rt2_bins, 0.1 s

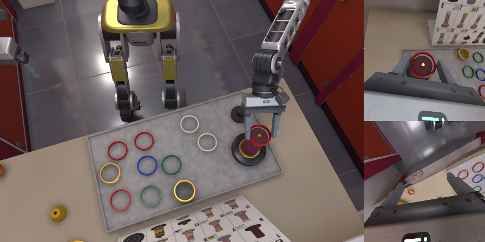R 360 -299 1091, 0 0 -100, 0 100 0, 110. L 521 386 986, 71 1 -70, 2 -100 0, 67. Base. Camera 794 137 1738, -39 2 -92, 4 100 1

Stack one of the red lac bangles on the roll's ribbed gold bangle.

0 128 128 128 128 128 128 0 128 128 119 128 128 128 111 128 128 128
